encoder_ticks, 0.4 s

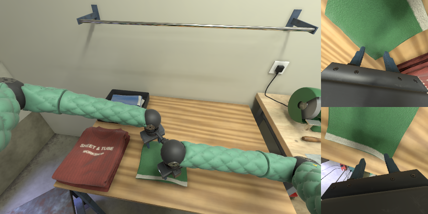R joints 43 36 -77 136 45 -105 61, 444 -48 871, 10 -2 -99, 47 -88 7, 54. L joints 82 34 -109 120 65 -72 -60, 603 37 871, 11 -2 -99, -47 88 -7, 54. Torso joints 765. Base. Head 0 41. Camera 147 0 1531, 75 0 -66, 0 -100 0
2539,2462,1170,3595,2560,855,2740,54,2982,2435,806,3411,2786,1229,1361,54,765,0,0,2048,2049,2515

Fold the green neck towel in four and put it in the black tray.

2565,2431,1160,3557,2611,868,2932,54,3001,2393,796,3356,2856,1242,1151,54,766,0,0,2048,2051,2516
